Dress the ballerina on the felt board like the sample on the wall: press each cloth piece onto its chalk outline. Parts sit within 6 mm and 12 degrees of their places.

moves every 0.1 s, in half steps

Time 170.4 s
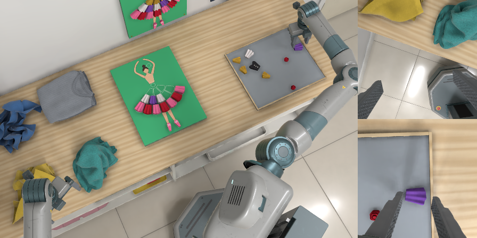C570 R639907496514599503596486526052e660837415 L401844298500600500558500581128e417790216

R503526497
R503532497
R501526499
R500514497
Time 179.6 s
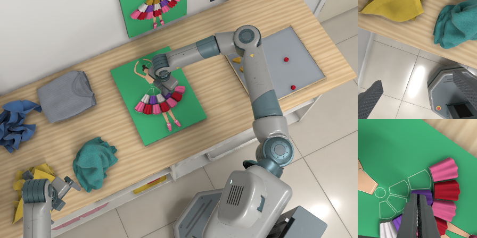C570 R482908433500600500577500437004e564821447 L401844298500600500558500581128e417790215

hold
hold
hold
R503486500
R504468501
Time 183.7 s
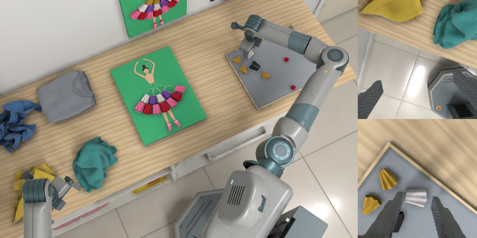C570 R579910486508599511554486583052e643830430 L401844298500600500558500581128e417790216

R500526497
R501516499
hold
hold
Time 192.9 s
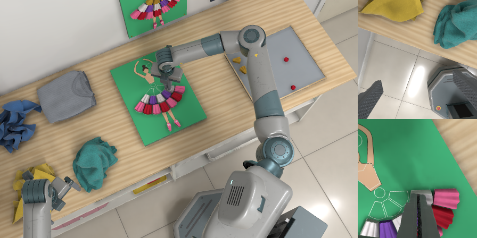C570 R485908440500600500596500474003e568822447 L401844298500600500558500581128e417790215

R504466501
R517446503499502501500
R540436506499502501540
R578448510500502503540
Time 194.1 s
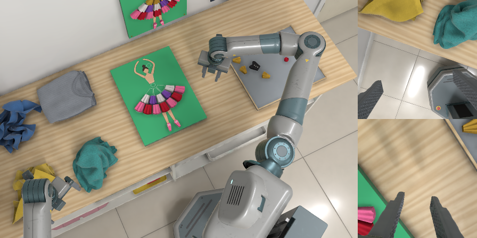C570 R536898448494600502595506470048e625824440 L401844298500600500558500581128e417790215

R670502525503504506500
R670504525503504506500
R671504524503504506500e640546391
R671504526e627548387
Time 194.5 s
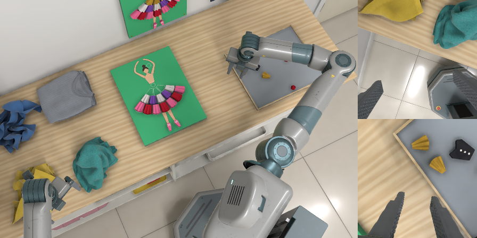C570 R564899453490599503594510468048e652832424 L401844298500600500558500581128e417790216

R668508526501504504500e610546387
R657516524e590540395
R641526519501502501500e572530408
R605536514501502501500e548520432
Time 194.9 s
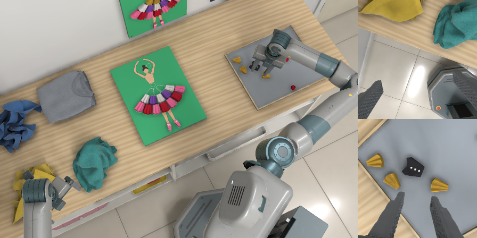C570 R590901457487599504593513467048e668839405 L402844298500600500558500581128e417791216

R569542510e530514456
R535532504
hold
hold
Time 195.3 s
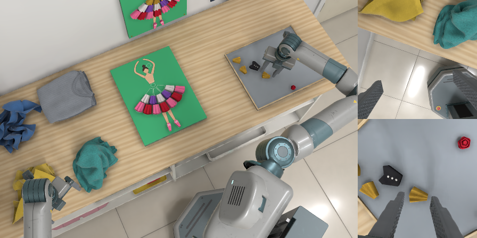C570 R599907458487599504593514466048e672841400 L401844298500600500558500581128e417791216

hold
hold
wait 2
R497496497
hold
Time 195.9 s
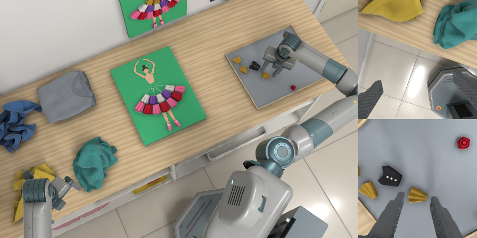C570 R599907458487599504593513466048e672841400 L401844298500600500558500581128e417791216

hold
hold
hold
R500514497501502501500
R499528496501504501500
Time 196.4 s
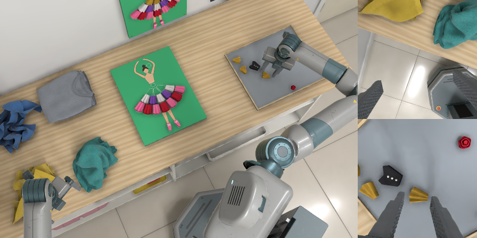C570 R599908458487599504593514466048e672841400 L401844298500600500558500581128e417791216

R499532496
R499526496
R500516497
hold
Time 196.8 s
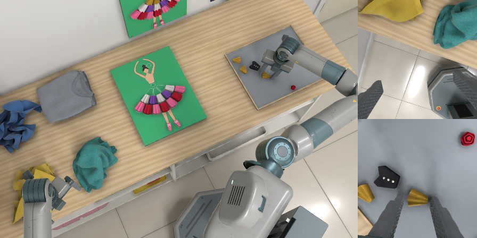C570 R599913458487599505592514465048e672841399 L401844298500600500558500581128e417791216

hold
R500498497500500500482
R500498497
hold
hold
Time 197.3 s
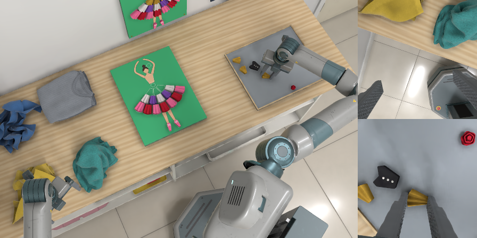C570 R599913458487599504592514465035e672841400 L401844298500600500558500581128e417791216

R501498499500500500493
R501498499500500500504
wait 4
R500480497e499502501
R499460499e497502503
R490438496500496500500e494498509
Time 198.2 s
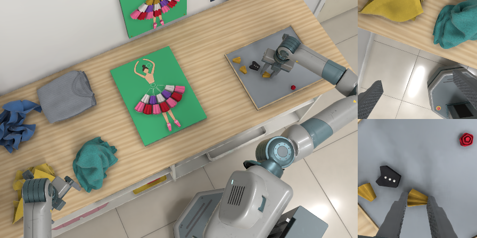C570 R599910458487599505592514465035e672841399 L401844298500600500558500581128e417790216

R476430493500490500500e487496518
R442434487500480500500
R405446482500470500500
R373466475500460500500
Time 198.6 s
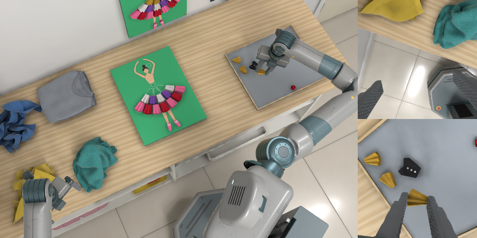C570 R588900456486599503596514476035e669839405 L402844298500600500558500581128e416790216

R353480472500454500500
R344490469500448500500
R342494469500444500500
R342496469500440500500
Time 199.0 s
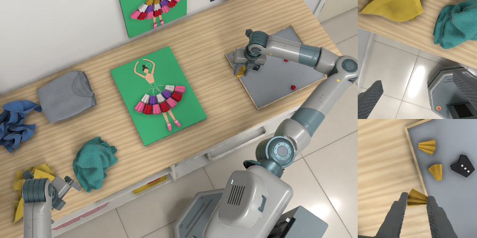C570 R563898452487599499599513505035e654832421 L401844298500600500558500581128e416790216

R340496468499438501500
R340498468500436503500
R339498469500434503500
R342498469500434503500e339462571
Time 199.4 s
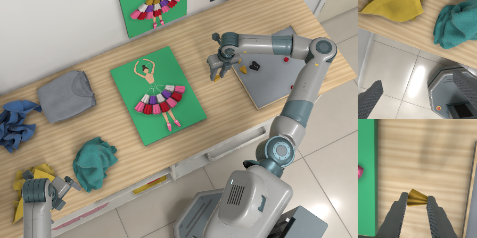C570 R536898447488599494590513541035e631826437 L401844298500600500558500581128e417790216

R340496471500434503500
R340496471501434501500
R340496471501436501500
R340498468501438501500
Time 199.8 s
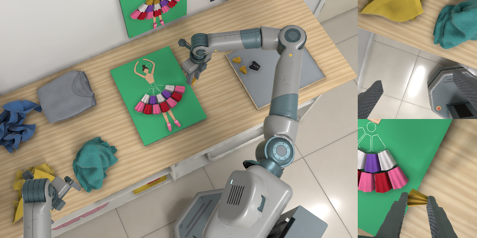C570 R510898443491599490569513571035e604820446 L401844298500600500558500581128e417790215

R340498468500440503500e322484515
R339498469500442503500e320484502
R343500471501446501500e323490491
R353506472501454501500
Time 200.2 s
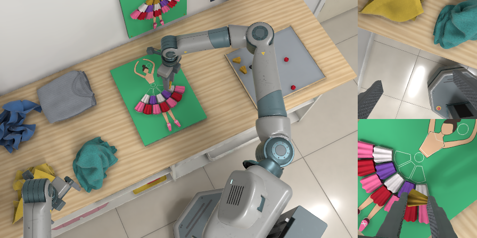C570 R483898438495599487542514590035e574818448 L401844298500600500558500581128e417790215

R367512475501462501500
R400524479500472503500
R432530486500480503500
R465524493501488501500
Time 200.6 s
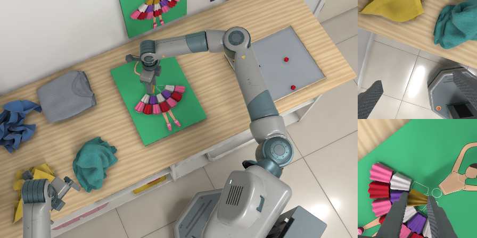C570 R466902435497599486527514595035e554820444 L401844298500600500558500581128e417790215

hold
hold
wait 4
R503498500
R504498501
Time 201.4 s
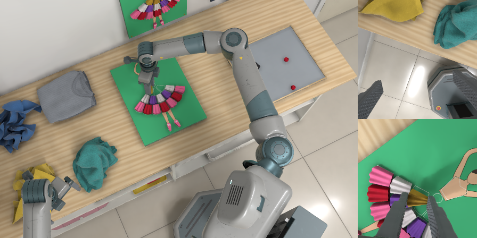C570 R465903435497599487525513596035e551821444 L401844298500600500558500581128e417790215

hold
hold
hold
hold
R501510499
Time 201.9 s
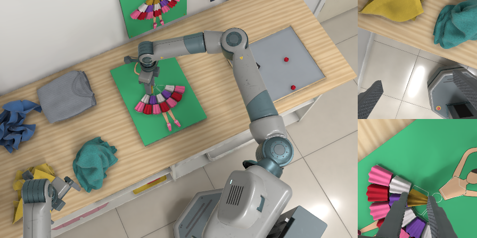C570 R466903435497599487525513596035e552821444 L401844298500600500558500581128e417790215

R501520499
R501528499
R500528500
R501522499
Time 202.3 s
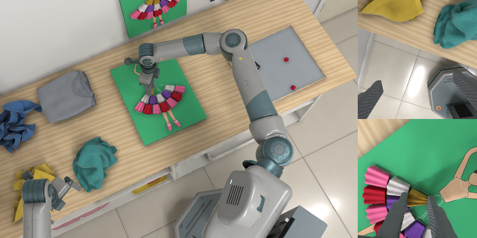C570 R466907435497599487525514596035e551823444 L401844298500600500558500581128e417790215

R501514499
hold
R503502500
hold
